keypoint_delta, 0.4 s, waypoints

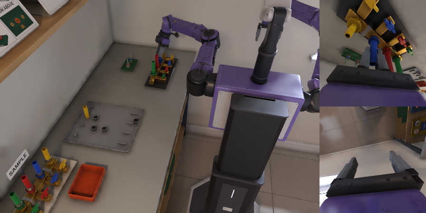R 582 755 1350, 0 100 0, -97 0 26, 94. L -9 929 1489, -27 96 -8, 29 0 -96, 20. Base. Camera 1046, 0 68 73, 100 1 0

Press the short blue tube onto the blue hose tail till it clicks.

R500500500 L500516500495500519506500481 B500500500
